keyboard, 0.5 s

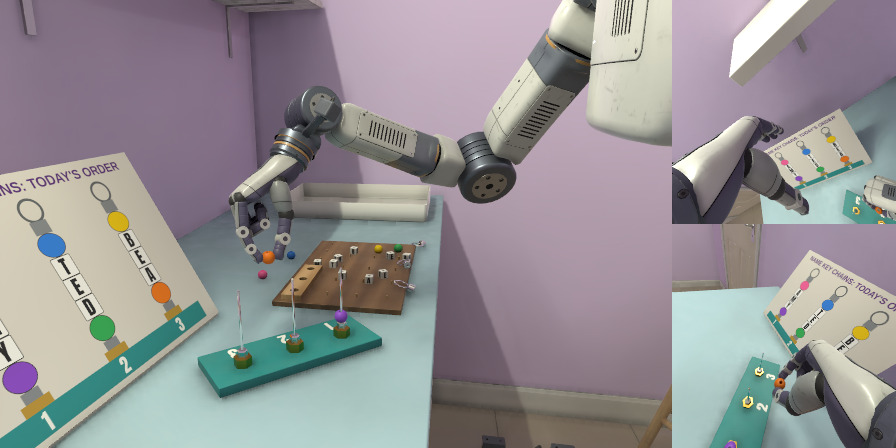R -97 220 678, 14 94 -32, -91 1 -40, 5, tips 15 34 124, 16 62 125, 7 45 62, -11 43 56, -22 42 51. L -215 -132 642, 0 100 0, 98 0 -21, 96, tips 15 12 123, 21 -106 124, 4 -106 125, -13 -107 122, -28 -104 102. Camera 364, 0 26 97, 100 2 0

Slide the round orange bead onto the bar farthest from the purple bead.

R> a29 s65 q9 x5
